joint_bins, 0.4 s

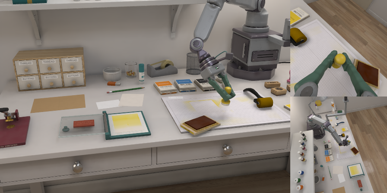R joints -38 72 70 -120 -54 -130, 319 438 86, -39 58 -71, 83 55 -1, 10. Camera 785 1388 525, -16 -91 -40, -98 18 -1

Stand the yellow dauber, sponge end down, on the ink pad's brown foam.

129 140 97 149 154 167 3
